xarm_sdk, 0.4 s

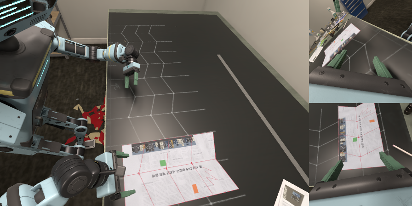R 471 -401 182, 59 6 -81, 10 -100 0, 110. L 517 86 115, -12 -89 -45, -58 43 -69, 80. Camera 499 -500 738, 17 57 -81, 98 -17 9
right.set_servo_cartesian([471.3, -401.1, 182.1, -179.9, -36.2, 5.6])
right.set_gripper_position(850)
left.set_servo_cartesian([517.3, 85.8, 115.2, -122.9, -34.2, -167.7])
left.set_gripper_position(618)

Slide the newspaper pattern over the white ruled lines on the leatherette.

finish()
